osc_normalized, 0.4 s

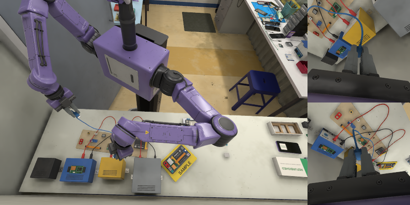R 407 -80 273, 2 31 -95, -100 8 0, 15. L 443 214 272, 27 -14 -95, 47 88 0, 12. Base. Camera 495 392 931, -45 -25 -86, -54 84 4

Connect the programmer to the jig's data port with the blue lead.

[0.123, -0.220, -0.040, 0.002, 0.003, -0.338, 1.00, -0.010, -0.089, -0.008, -0.001, 0.000, 0.070, 1.00, 0.000, 0.000, 0.000]
